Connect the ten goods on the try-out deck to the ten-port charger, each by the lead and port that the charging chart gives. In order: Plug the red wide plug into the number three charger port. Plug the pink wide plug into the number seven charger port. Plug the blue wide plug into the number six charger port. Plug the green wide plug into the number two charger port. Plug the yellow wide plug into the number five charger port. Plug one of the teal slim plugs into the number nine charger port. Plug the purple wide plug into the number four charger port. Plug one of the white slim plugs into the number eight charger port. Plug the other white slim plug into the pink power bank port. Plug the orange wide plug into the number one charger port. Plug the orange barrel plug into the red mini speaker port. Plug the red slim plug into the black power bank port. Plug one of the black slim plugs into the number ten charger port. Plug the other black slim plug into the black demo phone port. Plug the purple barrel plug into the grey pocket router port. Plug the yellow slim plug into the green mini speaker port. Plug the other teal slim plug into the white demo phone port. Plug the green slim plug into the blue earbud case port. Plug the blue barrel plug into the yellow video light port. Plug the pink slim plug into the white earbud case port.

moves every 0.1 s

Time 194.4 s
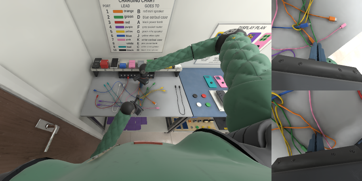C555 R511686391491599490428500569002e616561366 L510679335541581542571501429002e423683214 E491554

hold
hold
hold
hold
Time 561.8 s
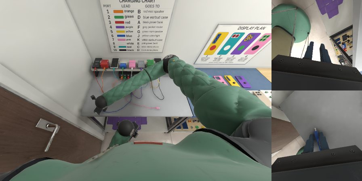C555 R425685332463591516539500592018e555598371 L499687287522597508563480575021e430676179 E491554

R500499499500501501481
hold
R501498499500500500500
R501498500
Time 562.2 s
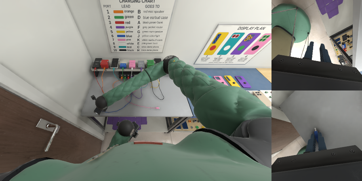C555 R425686332462591516540501592009e556599371 L499687287522597508563480575021e430676179 E491554

hold
hold
hold
R504481501500502499500e502487505
R509462503500504499500e507476509
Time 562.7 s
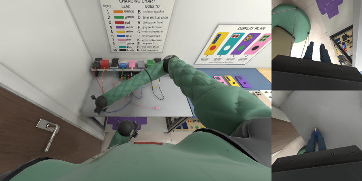C555 R426683332463591516540501591009e556597372 L499687287522597508563480575021e430676179 E491554

R518450505500505498500e515469511
R527448506499507498500e524469510
R533450507498508497500e530468509
R539452509498509497500e535469506
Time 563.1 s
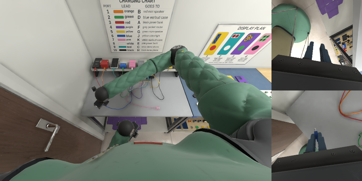C555 R436662335467593518549500587009e565584376 L499687287522597508563480575021e430676179 E491554

R544458508498510497500e540473503
R550462508498510497500e546476499
R553471506498511496500e549479497
R557477506497512496500e552480493
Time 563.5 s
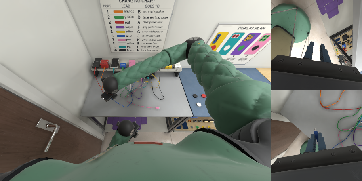C555 R456646338474594520561500579009e583573376 L499687287522597508563480575021e430676179 E491554

R559484504497512496500e556486489
R560489503497512496500e557489485
R562495502497513496500e560492481
R562501500496513497500e562495476
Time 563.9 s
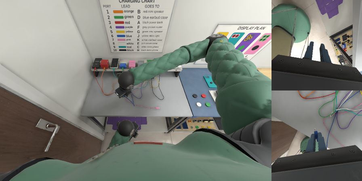C555 R481641340482596520574500567009e607568370 L499687287522597508563480575021e430676179 E491554

R560508499496513497500e559501472
R558513498496513496500e556501471
R558517498496513496500
R557517499496513497500
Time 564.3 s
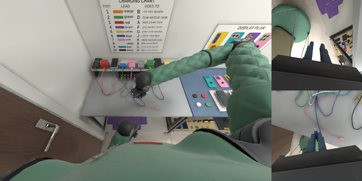C555 R506646340489598517586501551009e631568358 L498687287522597508563480575021e429676179 E491554

R558518500496513498500e556501457
R556518501496512498500e552496457
R556518504496512498500e548495455
R557518507496512498500e547494452
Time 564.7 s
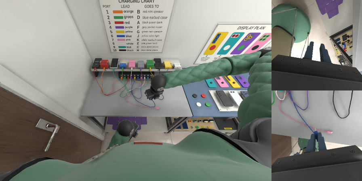C554 R530655342494599512594501535009e654568340 L498687287522597508563480575021e429676179 E491554

R557515512497512498500e543491452
R556511517497511498500
R552506523496510499500
R550500530496510499500
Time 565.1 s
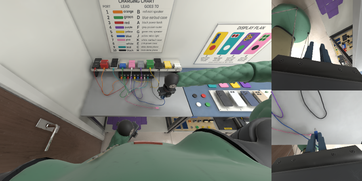C554 R554661350498600507598501519009e670564320 L498687288522597508563480575021e429676179 E491554

R545494537497510499500
R539490542498509499500e511487483
R530487544498507499500
R522484546498506499500
